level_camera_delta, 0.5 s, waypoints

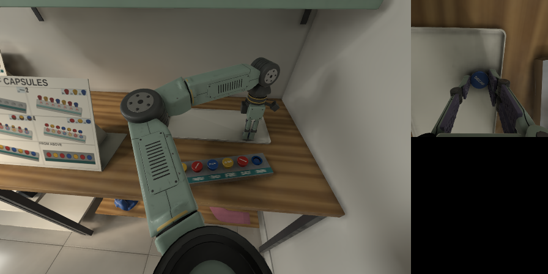R 179 419 460, 0 100 0, -7 0 -100, 35. Base. Head 6 45. Camera 1247, 0 70 71, 100 0 0

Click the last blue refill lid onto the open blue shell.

R500487498500500500465
